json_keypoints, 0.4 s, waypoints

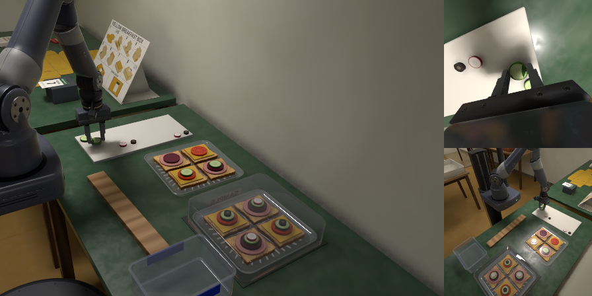R 359 252 843, 0 0 -100, -100 3 0, 38. Base. Camera -27 -1044 1599, 51 69 -51, 83 -56 6
{"arm": {"points": [359.5, 252.3, 963.3, 388.3, 251.3, 843.2, 330.0, 253.0, 843.3]}, "base": [0.0, 0.0, 0.000]}

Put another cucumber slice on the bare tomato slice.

{"arm": {"points": [359.8, 252.1, 974.2, 388.6, 251.2, 854.2, 330.5, 252.9, 854.3]}}
